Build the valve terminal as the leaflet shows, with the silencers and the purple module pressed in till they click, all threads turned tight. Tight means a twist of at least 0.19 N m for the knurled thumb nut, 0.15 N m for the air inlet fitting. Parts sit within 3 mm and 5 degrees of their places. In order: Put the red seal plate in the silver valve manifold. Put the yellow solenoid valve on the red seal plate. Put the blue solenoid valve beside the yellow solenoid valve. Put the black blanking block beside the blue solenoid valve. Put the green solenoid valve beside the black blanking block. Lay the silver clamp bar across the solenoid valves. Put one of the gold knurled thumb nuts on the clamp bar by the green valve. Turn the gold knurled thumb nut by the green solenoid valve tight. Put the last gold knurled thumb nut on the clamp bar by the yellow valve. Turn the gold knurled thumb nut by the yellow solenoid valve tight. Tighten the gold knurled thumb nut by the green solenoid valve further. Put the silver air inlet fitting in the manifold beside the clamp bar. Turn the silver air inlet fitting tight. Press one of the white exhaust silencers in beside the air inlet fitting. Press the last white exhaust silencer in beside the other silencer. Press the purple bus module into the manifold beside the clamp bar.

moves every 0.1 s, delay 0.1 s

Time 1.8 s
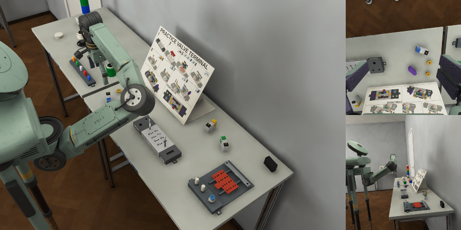C546 R430716514500600500452500588120e477685443

B525455500
B524458499
B523460499
B522461499
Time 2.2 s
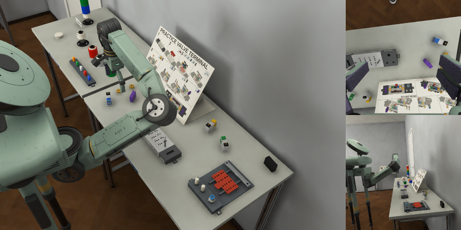C546 R448716503500600500453500588120e495685432

B520465500
B519467500
B516472500
B514475499
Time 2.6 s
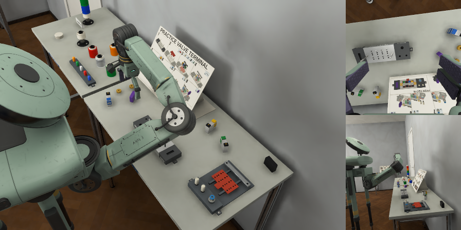C546 R463716493500600500453500588120e510685422

B512480499
B509484500
B507489500
B504493500
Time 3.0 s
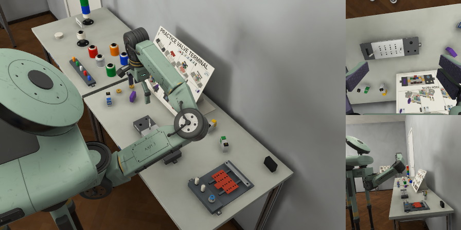C546 R472716488500600500453500588120e518685417

hold
hold
hold
hold
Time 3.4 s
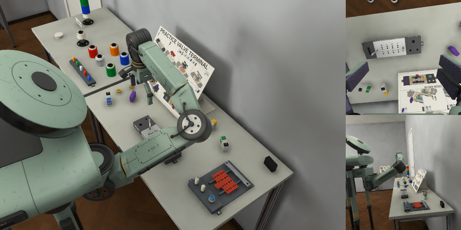C546 R474716487500600500453500588120e520685415

hold
R511500491500503500468
R523500482500508500500
R537501471500514500500
